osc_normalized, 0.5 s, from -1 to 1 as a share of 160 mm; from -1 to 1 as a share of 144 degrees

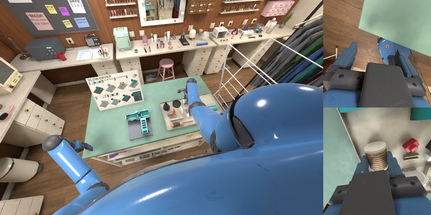R 565 -508 45, 0 0 -100, -98 20 0, 46. L 441 371 121, 1 0 -100, 1 -100 0, 94. Base. Camera 95 -30 860, 50 -23 -83, -42 -91 0

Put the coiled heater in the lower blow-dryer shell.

[0.013, 0.192, 0.264, 0.000, 0.000, 0.000, 0.22, 0.000, 0.000, 0.000, 0.000, 0.000, 0.000, -1.00, 0.000, 0.000, 0.000]
